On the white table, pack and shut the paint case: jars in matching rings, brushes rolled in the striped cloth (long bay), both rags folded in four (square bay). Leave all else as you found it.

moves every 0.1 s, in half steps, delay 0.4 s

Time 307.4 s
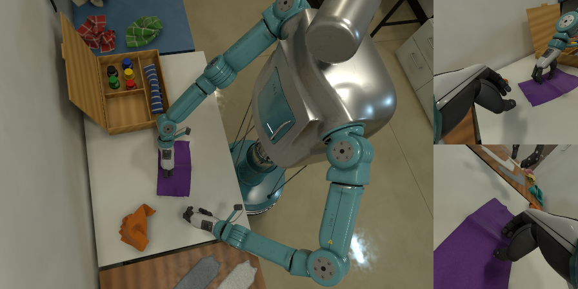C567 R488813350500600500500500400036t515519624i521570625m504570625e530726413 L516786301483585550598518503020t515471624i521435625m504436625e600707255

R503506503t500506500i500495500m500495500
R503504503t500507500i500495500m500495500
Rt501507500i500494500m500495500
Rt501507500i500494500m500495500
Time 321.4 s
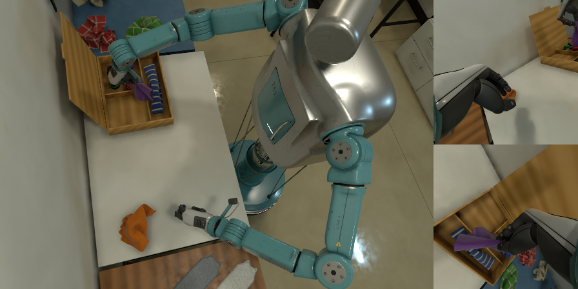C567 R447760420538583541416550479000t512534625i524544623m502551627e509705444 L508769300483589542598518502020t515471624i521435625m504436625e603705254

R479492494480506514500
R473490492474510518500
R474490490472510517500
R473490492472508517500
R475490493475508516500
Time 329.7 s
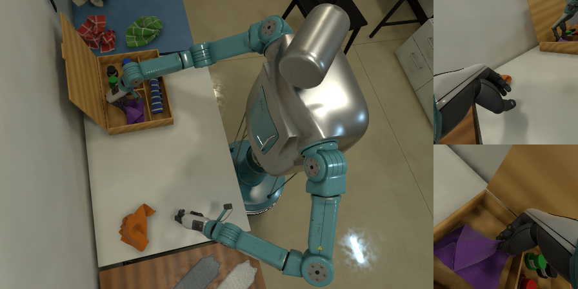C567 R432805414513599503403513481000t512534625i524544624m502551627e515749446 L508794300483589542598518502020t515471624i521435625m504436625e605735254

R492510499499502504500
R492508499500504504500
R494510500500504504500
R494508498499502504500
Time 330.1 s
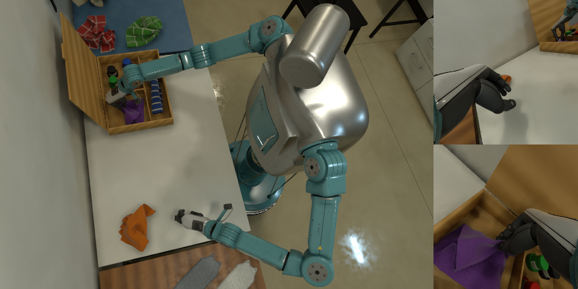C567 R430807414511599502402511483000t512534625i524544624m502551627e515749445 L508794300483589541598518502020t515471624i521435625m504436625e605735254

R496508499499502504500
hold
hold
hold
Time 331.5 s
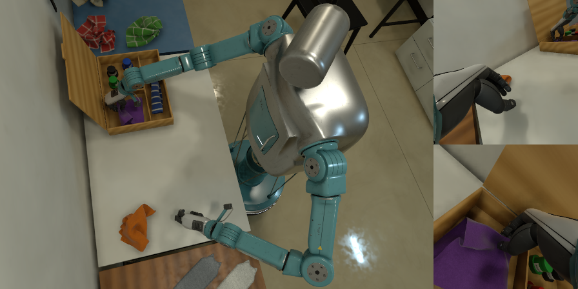C567 R429810414507600501401507485014t516532624i521562626m504561624e516749444 L508794300483589542598518502020t515471624i521435625m504436625e605735254

Rm500503501
Rt500502500m500501500
Rt500506499i500497500m500499500
Rt500507498i500497499m500498499
Rt500506499i500497499
Rt500502500m500499500
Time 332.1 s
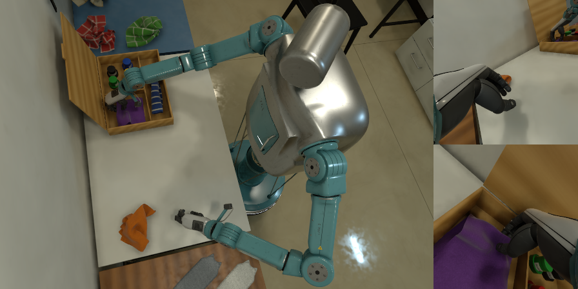C567 R429810414507600501401507485015t515532624i521563625m504561625e516750444 L508794300483589541598518502020t515471624i521435625m504436625e605735254

Rt500499501i500501501m500500501
Rt500497501m500501501
R500492500
R500478500499500504500m500499500
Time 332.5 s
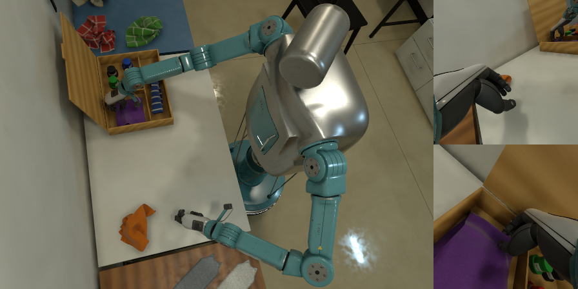C567 R429809413507600501401507485006t515538623i521560624m504559624e516749444 L508794300483589542598518502020t515471624i521435625m504436625e605735254

R502462501500498506500
R504452500499498508500t500496501i500501500m500504501
R508450501498498510500m500504500
R508468501498498506500
R504490501m500501500
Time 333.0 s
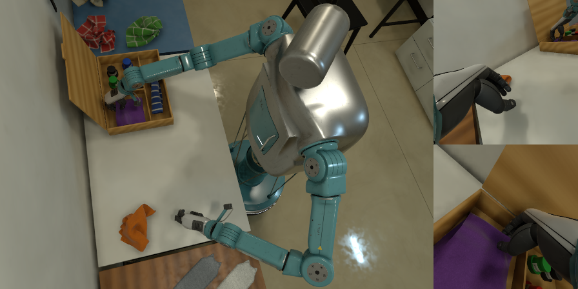C567 R429805413505600501401505485010t515535624i521561625m504559625e517750446 L508794300483589542598518502020t515471624i521435625m504436625e605735254

hold
R500500500
Rt500498500i500501500m500501500 Lt500502500i500498500m500498500
R507484498497498503500t500493500i500507500m500506500 L494498500498498499500t500508500i500492500m500492500
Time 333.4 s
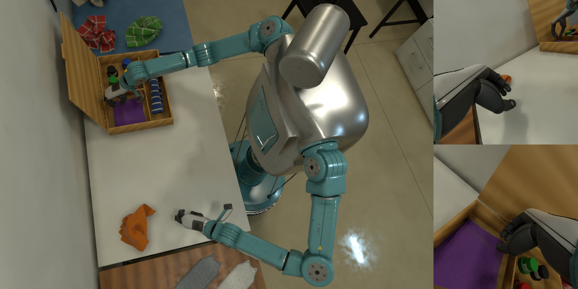C567 R430798414500600500401500484015t515532625i521562625m504562625e519752451 L508794300483589542598518502020t515471624i521435625m504436625e605735254

R516468498493496508500t500493500m500507500 L485496501494496498500t500510500i500491500m500490500
R525450497488492510500 L478492502493494497500
R532436495484490513500 L472490500490492498500
R541436488482490514500 L468490499488492498500m500499500
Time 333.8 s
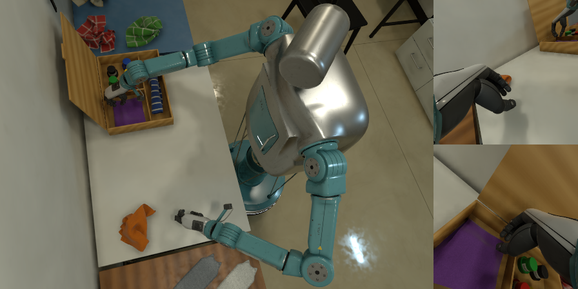C567 R430798414500600499401500483017t515531625i521562625m504563625e519752451 L508794300483589541598518502022t515472624i521435625m504435625e605735255

R550444481482490514500 L470490499488492498500
R549458478479492505500 L474492501491494496500
R544472480472494494500 L480494501493494497500
R539482481468496488500 L483498500493496497500
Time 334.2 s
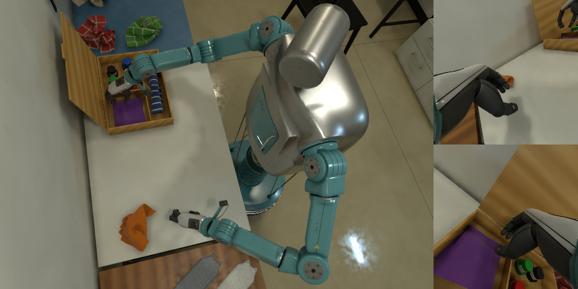C567 R435787412492599490403490478029t515525625i521569625m504569625e525755460 L503792300483592535599516506039t515480624i521426625m504426625e601740257

R542486480466496487500 L483498500494496500500
R547488477467494485500 L482498502494496498500
R551492474469494486500 L483498500493496497500
R549496472468496488500 L484498502491496495500
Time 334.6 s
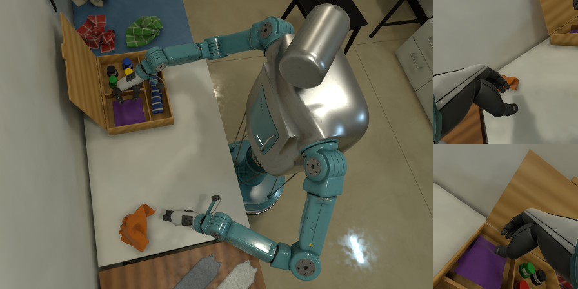C567 R446778407492595469404484476029t515525625i521569625m504570625e531758465 L498791299484595528599514510040t515481624i521426625m504426625e597743259

R550498470466496487500 L482498502491494495500
R548500469467496485500 L482500502491494495500
R545502468469496486500 L483500500491494495500
R545504466468498488500 L482500502492494493500
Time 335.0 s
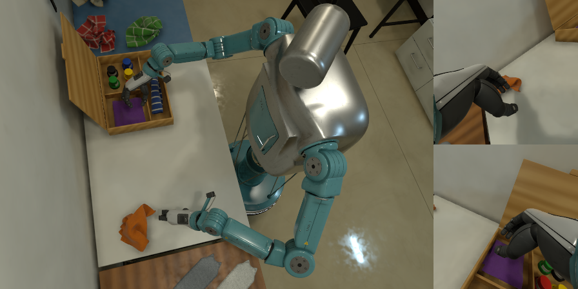C567 R455776401501587451404487476030t515525625i521569625m504570625e538762467 L495791299485596523598513511040t515481624i521426625m504426625e592745261

R547508462468502490500 L480500503490494492500
R546512460468506490500 L478500502490494492500
R542514458468510490500 L478500502490494492500
R538516457468510488500 L478502500490494492500
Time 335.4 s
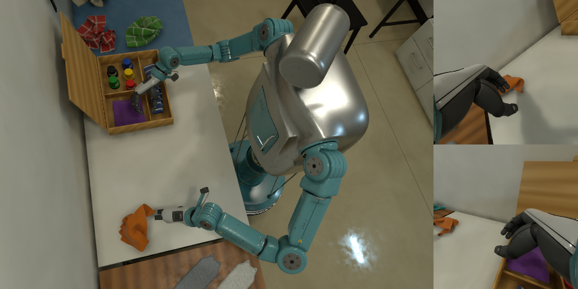C567 R467775393511570430403491476030t515525625i521569625m504570625e546767466 L491790299489598516598509516040t515481624i521426625m504426625e587747264

R537520454468508488500 L478502502490494492500
R537522454469508490500 L478502502490492494500
R536522456469510490500 L480502503490492494500
R530518462474508490500e538510478 L482502502491494495500
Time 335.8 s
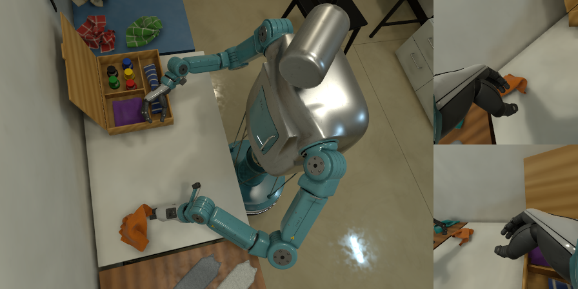C567 R475777385511554416402494483030t515525625i521569625m504570625e558772460 L487791299494599509598505519040t515481624i521426625m504426625e579748268

R522514472479506492500e520502499 L487500501493496495500
R513508483489504496500e508498507 L491500501
Re502498505
hold
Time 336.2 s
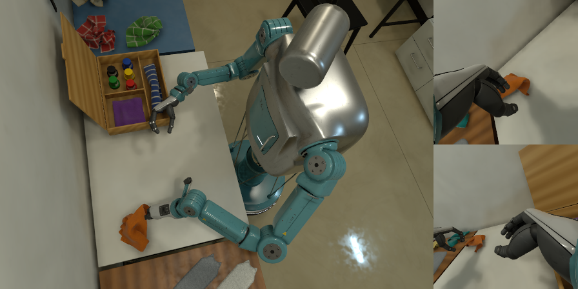C567 R482780375509533406400498490030t515525625i521569625m504570625e568776454 L483791299498600502597501524040t515481624i521426625m504425625e572749272

hold
L499504502498508499500t500495500i500503500m500505500
L497506503496516500500i500504500
L494508504495524502500m500505500
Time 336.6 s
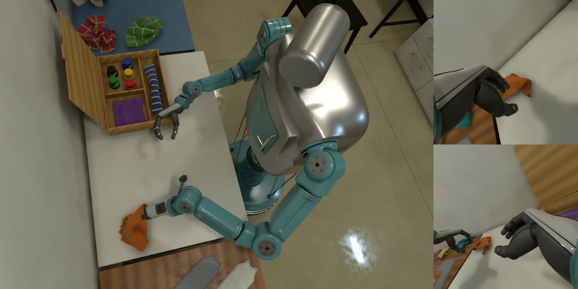C567 R485782372507526404400500493030t515525625i521569625m504570625e569776455 L481791299500600500597500525040t515481624i521426625m504426625e571749273

L492510503493528502500t500496500i500504500m500504500
L494514504493530502500t500497500i500504500
L494514504493532502500t500497500i500501500
L492512503493532502500t500499500
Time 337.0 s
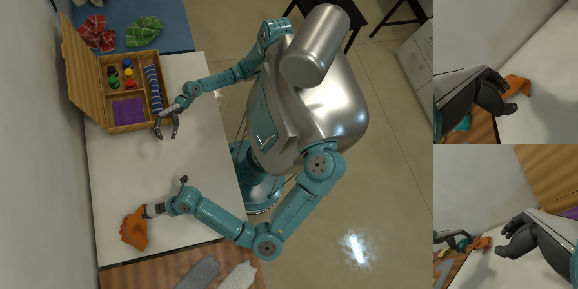C567 R485782372507526404400500493030t515525625i521569625m504570625e569776455 L480792300499600497599501515032t515477624i521430625m504430625e571748272

L492512503493532502500t500497500i500501500m500502500
L493514506493532502500t501491498i500506499m500504499
L493512506493532502500t500499500i500499500m500501500
L494512504493530502500t500502500i500500501m500499500
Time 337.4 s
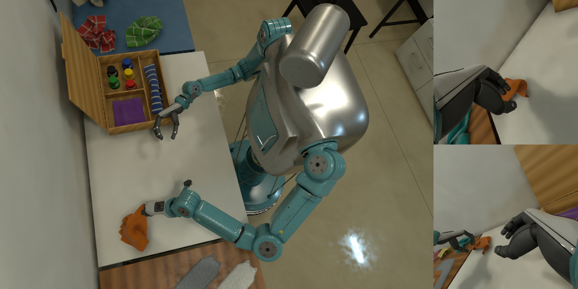C567 R485782372507526404400500493030t515525625i521569625m504570625e569776455 L479795301497600493600502495026t515474624i521432625m504433625e570747271

L494512504493530502500i500498501
L494514504493532502500
L494512504493532502500
L497512503493532502500
